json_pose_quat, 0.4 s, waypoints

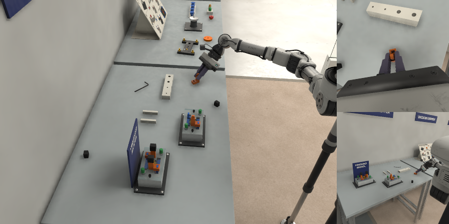R 773 -379 40, 52 40 -75, 61 -79 0, 13. Base. Camera 646 992 952, 15 -75 -64, -98 -20 0
{"arm": {"position": [0.773, -0.379, 0.040], "rotation": [0.113, -0.886, -0.302, -0.334], "gripper": 0.013}, "base": [0.000, 0.000, 0.000]}

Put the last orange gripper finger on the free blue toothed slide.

{"arm": {"position": [0.770, -0.354, 0.077], "rotation": [0.109, -0.891, -0.285, -0.336], "gripper": 0.000}}
